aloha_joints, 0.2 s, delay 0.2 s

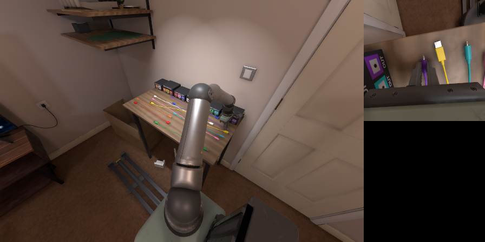R joints 61 55 -33 80 21 55 91, 104 -605 14, -17 1 -99, 10 99 0, 11. Torso joints 529. Base. Camera -17 86 684, 44 -56 -70, -79 -61 0
[1.059, 0.956, -0.576, 1.388, 0.365, 0.957, 1.593, 0.10, 0.529, 0.000, 0.000, 0.000]

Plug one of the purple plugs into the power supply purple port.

[1.071, 0.897, -0.556, 1.409, 0.312, 0.943, 1.436, 0.00, 0.529, 0.000, 0.000, 0.000]
